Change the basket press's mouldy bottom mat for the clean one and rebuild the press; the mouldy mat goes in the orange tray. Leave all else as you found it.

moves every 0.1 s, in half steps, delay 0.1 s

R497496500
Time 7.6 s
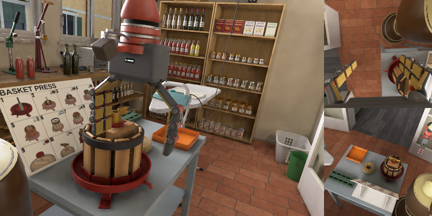C517 R489545337500600500410500544132e407411333

R500492511500504500500
R502486528500508500500
R506478557500516500500
R510470584500522500500
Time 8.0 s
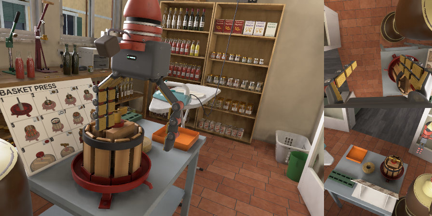C517 R490542345500600500414500551132e407411334

R513464605501528499500
R511460618501532499500
R511460621503534500500
R510462622503534500500
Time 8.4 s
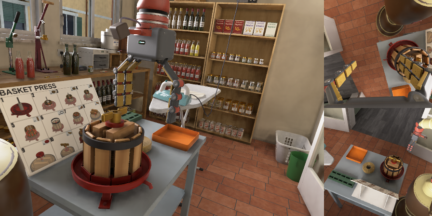C517 R493536366500600499425501567132e409411338

R508466623503536500500
R507466625503536500500
R504468625503536500500
R501472625503536500500
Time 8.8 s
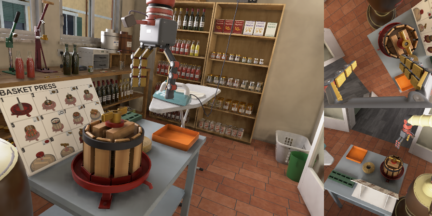C517 R495530391500600499445501583132e414412345

R499476626503538500500
R498476627503538500500
R495480622503536500500
R494484614503534500500
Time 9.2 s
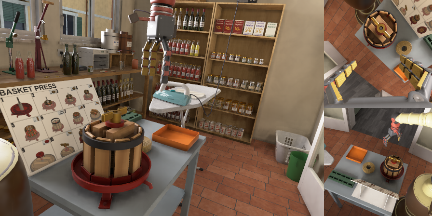C517 R494526420500600499471501596132e420415356

R494488590504528499500
R495490562504518499500
R496494531503510500500
R497496511
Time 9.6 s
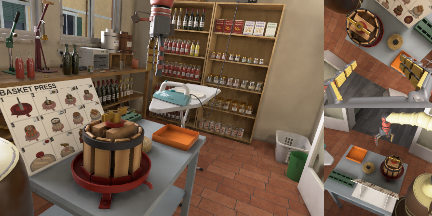C517 R494525431500600499483501599132e423417362

R498496504503502500500
hold
hold
hold
hold
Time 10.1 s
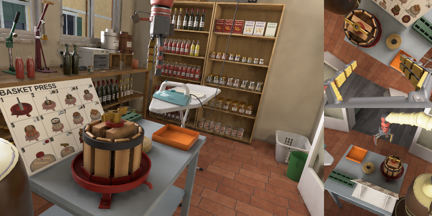C517 R494525432500600500484500599132e423417363

R497496497
R496494496
hold
hold
hold
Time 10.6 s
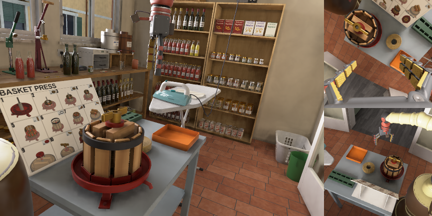C517 R493524432500600500484500599132e423417362

hold
B499499502
B498496506
B495491512
B493486518
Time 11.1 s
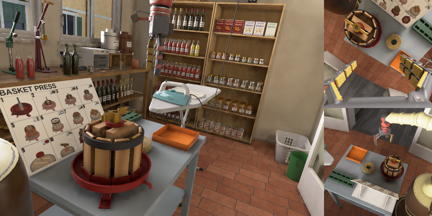C517 R492524432500600500482500598132e423417361

B490481524
B488477530
B485472537
B484468542
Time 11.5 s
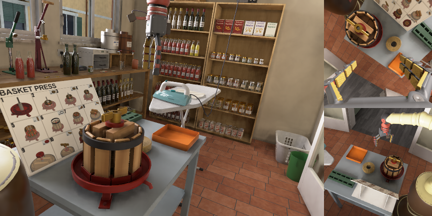C517 R490524432500600500474500597132e426417356

B482464547
B480460552
B478457557
B477453561
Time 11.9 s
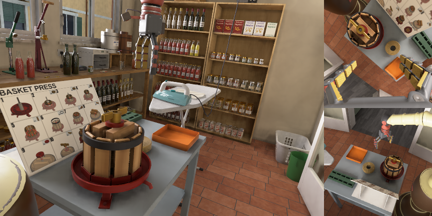C517 R484524432500600500461500592132e432417348

B476450564
B475448568
B474446570
B473444573
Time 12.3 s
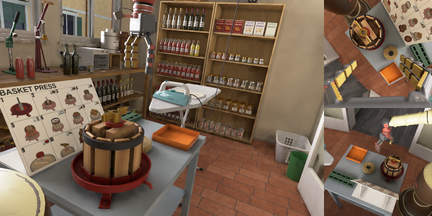C517 R477524430500600500444500583132e442417338

B473443574
B472442575
B472441576
B472441576
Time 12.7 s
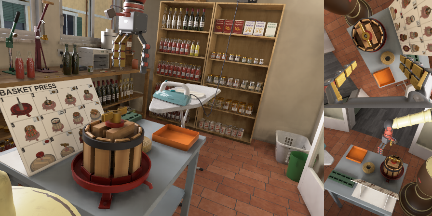C517 R470524427500600500428500569132e455417330

B473442576
B473442574
B473443573
B473445571
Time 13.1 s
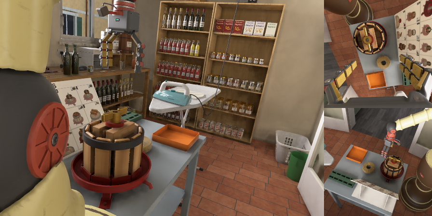C517 R464524423500600500415500553132e470417324

B475448568
B476450565
B477453562
B478456558
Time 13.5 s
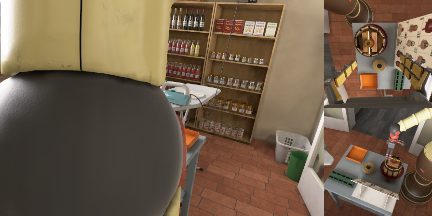C517 R459524417500600500406500534132e483417322

B480459553
B481463548
B483467543
B485471537
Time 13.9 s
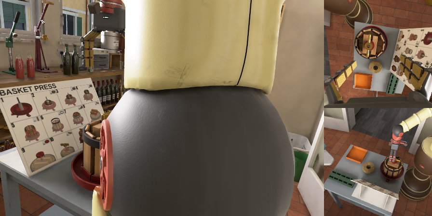C517 R457524414500600500403500523132e493417322

B488475532
B490480526
B492485520
B494490513
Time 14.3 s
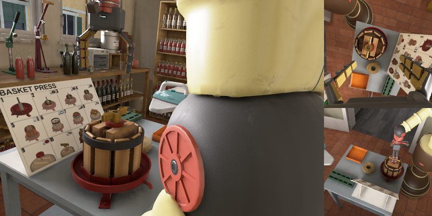C517 R455524411500600500401500515132e499417323

B497495507
hold
hold
hold
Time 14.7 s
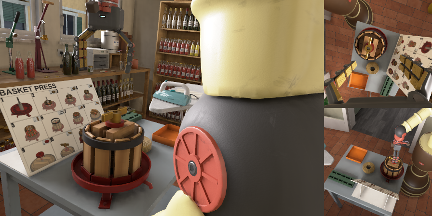C517 R455524411500600500401500514132e500417323

hold
hold
hold
B499497503
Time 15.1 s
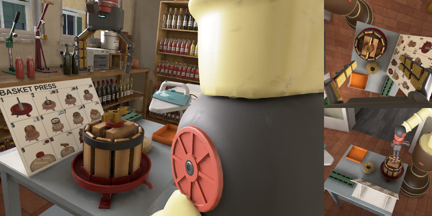C517 R455524411500600500401500514132e500417323

B497493507
B496488512
B494483517
B492478522
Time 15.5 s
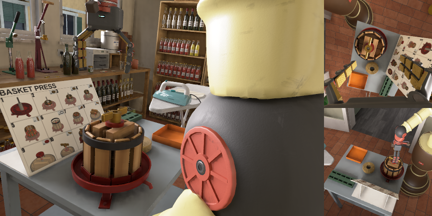C517 R455524410500600500400500510132e503417324

B491474527
B490469531
B488465536
B486460540
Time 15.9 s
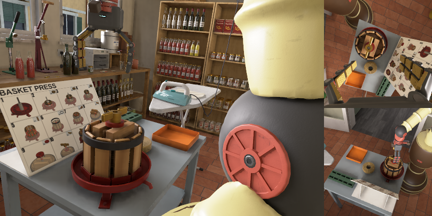C517 R455524410500600500400500501132e510417328

B485457544
B485453547
B484450550
B483446554
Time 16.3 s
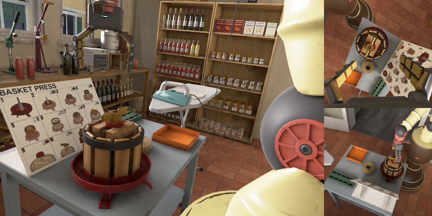C517 R456524409500600500401500489132e521417335

B482444556
B482442558
B481440560
B481438562
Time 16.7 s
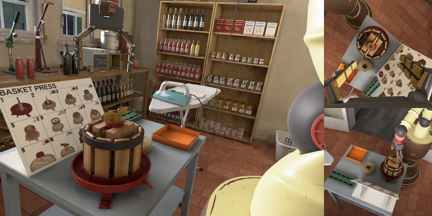C517 R456524409500600500404500473132e533417346

B480437563
B480437563
B480437563
B481437563
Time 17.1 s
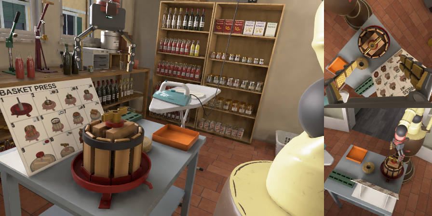C517 R457524409500600500410500457132e543417360

B481437563
B481438562
B481440561
B482442559
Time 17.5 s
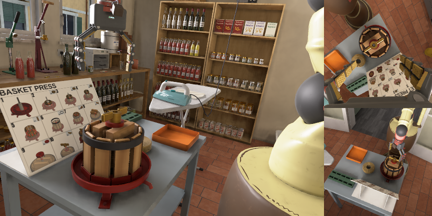C517 R458524408500600500419500442132e551417376

B482444556
B483446553
B484449551
B485453548
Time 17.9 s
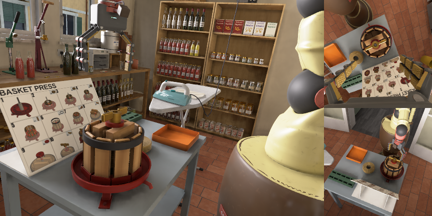C517 R458524408500600500429500430132e555417390

B485456544
B487460540
B488464536
B489469532
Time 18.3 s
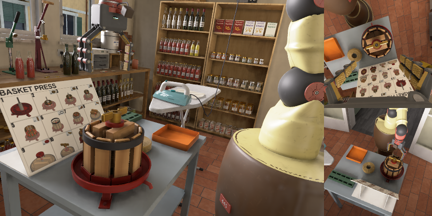C517 R459524408500600500437500422132e557417402

B490473528
B493478523
B494482518
B496487512
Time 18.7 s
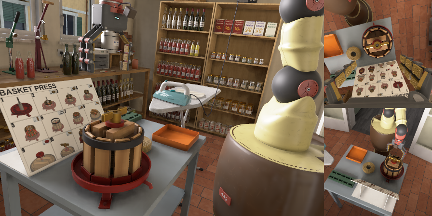C517 R459524408500600500443500418132e558417408

B497492507
hold
hold
hold
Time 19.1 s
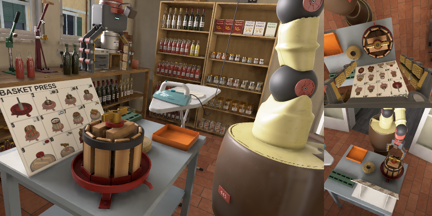C517 R459524408500600500444500417132e558417410

hold
hold
R509512489500498500500
R516530477500494500500
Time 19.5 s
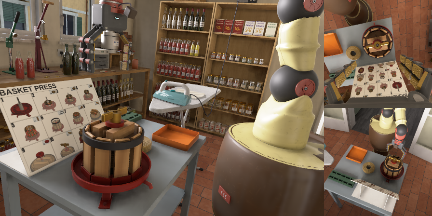C517 R459525408500600500444500417132e558417410

R526554460500490500500
R530568447500488500500
R536582439500486500500
R536586439500486500500
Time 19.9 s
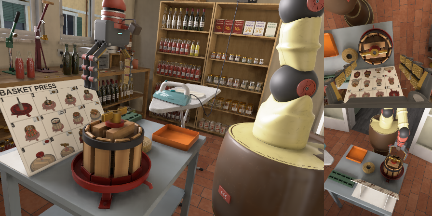C517 R465539398500600500451500413132e557419406

R529578454499490501500
R519568471499494501500
R512558486
R504548496499498501500
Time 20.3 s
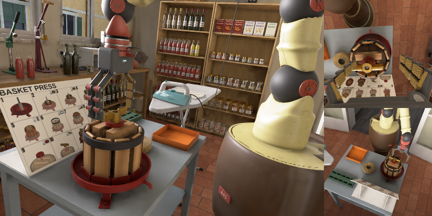C517 R469554390500600500456500410132e553422403

R500526508
R494506520
R491496522
R486496521
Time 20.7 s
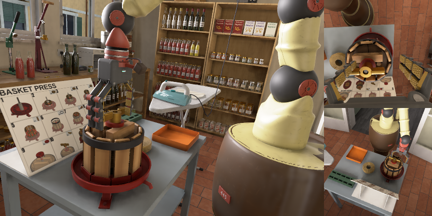C517 R468558393500600500456500410132e551423404

R482498519
R480496516
R470496517
R457496518
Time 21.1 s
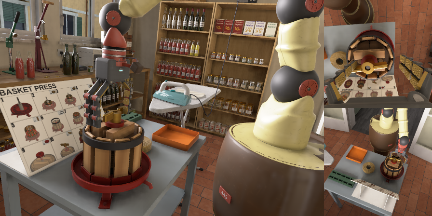C517 R465558396500600500455500411132e548425405

R443496512
R441496498
R443494471
R450492446
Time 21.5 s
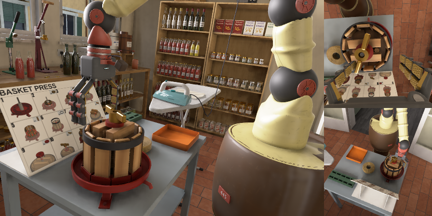C517 R453558395500600500456500410132e540429404

R472492425
R500496418
R535496426
R560494444
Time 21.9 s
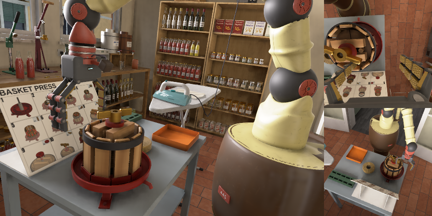C517 R452557379500600501456500410132e539431398

R579494473
R582496503
R572496537
R554496562
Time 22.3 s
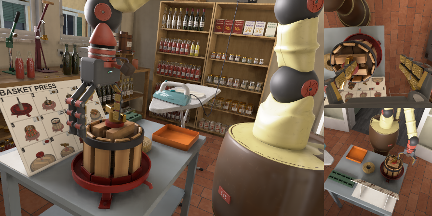C517 R466557379499600500456500410132e549425398

R522496580
R493498583
R459498571
R437496550
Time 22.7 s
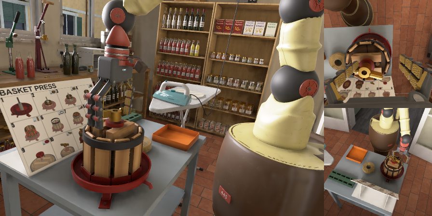C517 R466557394499600499456499410131e550424404

R423496520
R421496489
R437496455
R459494432
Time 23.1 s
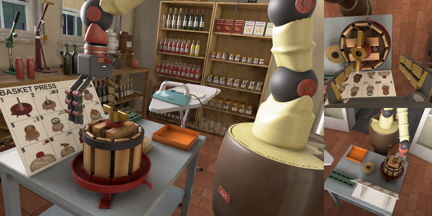C517 R449557391500600500456500410132e539430403

R492492420
R523494422
R553494437
R574494459
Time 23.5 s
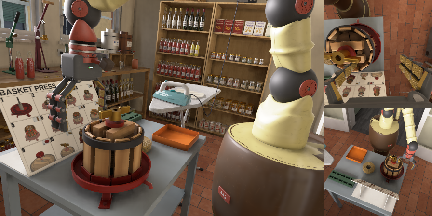C517 R453556378500600500456500410132e541430397

R584496493
R578496526
R560498556
R535496574
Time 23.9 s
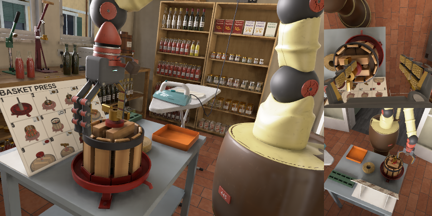C517 R468556381499600500456499410131e551424399

R500496582
R477496576
R475498550
hold
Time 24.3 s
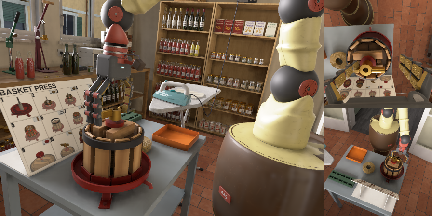C517 R466556395500600499456499410131e550424405

hold
R504494499
hold
hold
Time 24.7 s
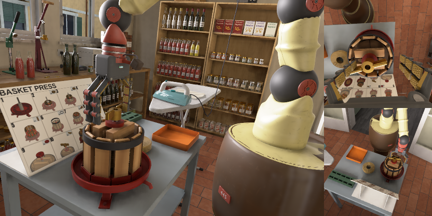C517 R466556395500600500456500410132e550424405

hold
R500498500
hold
hold
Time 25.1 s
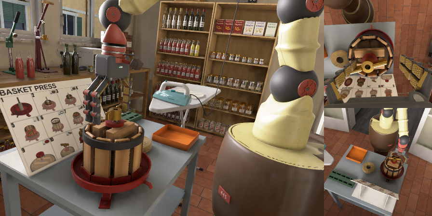C517 R465556395500600500456500410132e550424405

hold
R470496509
R439496513
R418496497
R426496470
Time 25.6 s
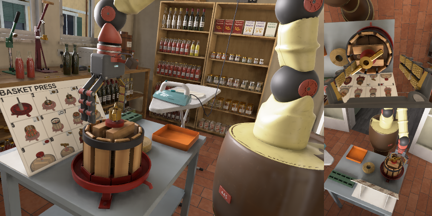C517 R458555397500600500456500410132e543428405

R450494440
R480492423
R514492418
R542494428
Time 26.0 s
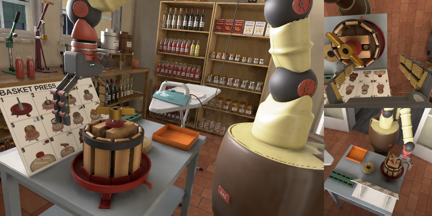C517 R448555385500600500456500410132e539431399

R568496453
R580496480
R580496516
R569496545
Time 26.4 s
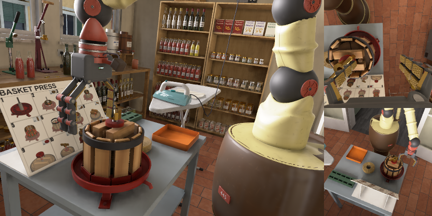C517 R464555377499600500456500410132e549425398

R543496570
R515498581
R480498578
R454496568
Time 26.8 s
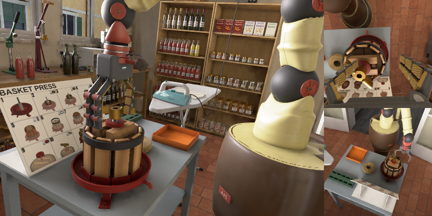C517 R469555390499600499456499410131e552423404

R432496541501500499500
R422494513
R426496476
R441494448
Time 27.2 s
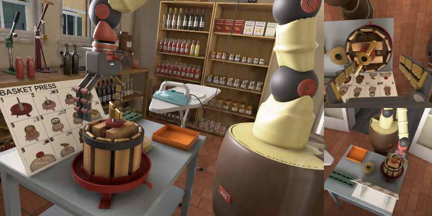C517 R455555396501600500456500410132e541429404

R470494427
R499494416
R534494425
R560496441
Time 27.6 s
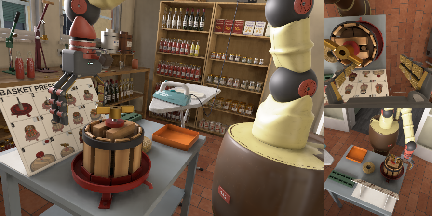C517 R449554382500600500456500410132e540430398

R577494472
R582494503
R572496537
R554496562
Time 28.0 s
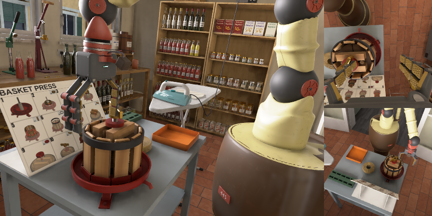C517 R464554378499600500456500410132e551424399

R525498577
R495498583
R460498572
R437498553
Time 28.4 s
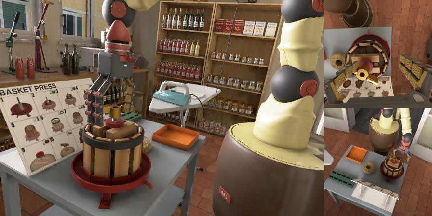C517 R467554392499600499456499410131e551423404

R430496524
R435496500
R451496485
R472496482
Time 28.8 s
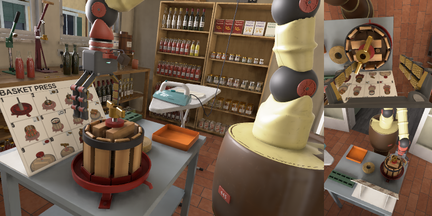C517 R454554396501600500456500410132e542428405

R514490503
R551482529
R576478541
R576480538
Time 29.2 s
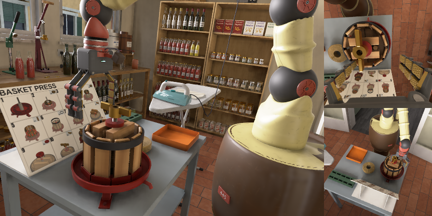C517 R460552400500600500456500410132e549424406

R551486523
R526494511
hold
R503498500
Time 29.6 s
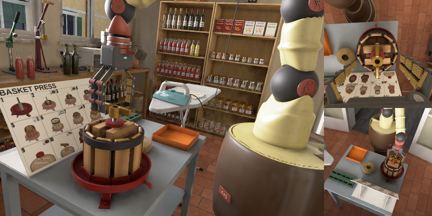C517 R467550403499600500456499410132e554422408

hold
hold
hold
hold
